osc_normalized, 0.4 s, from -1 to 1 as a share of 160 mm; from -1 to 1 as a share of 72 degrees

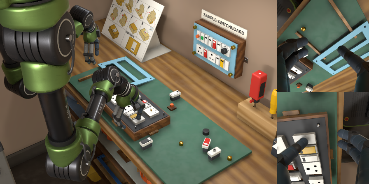R 404 7 84, 1 0 -100, -100 1 -1, 56, tips 0 -37 145, 12 36 146, -12 36 146. L 461 386 166, 0 0 -100, 73 69 0, 56, tips 0 37 146, 12 -36 146, -12 -36 147. Base. Camera -122 -948 1006, 41 69 -59, 84 -55 -6

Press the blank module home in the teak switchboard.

[0.001, 0.002, -0.004, 0.002, -0.003, 0.000, 0.11, 0.000, 0.000, 0.000, 0.000, 0.000, 0.000, 0.000, 0.000, 0.000, 0.000, 0.000, 0.000, 0.000, 0.000, 0.000, 0.11, 0.000, 0.000, 0.000, 0.000, 0.000, 0.000, 0.000, 0.000, 0.000, 0.000, 0.000, 0.000]
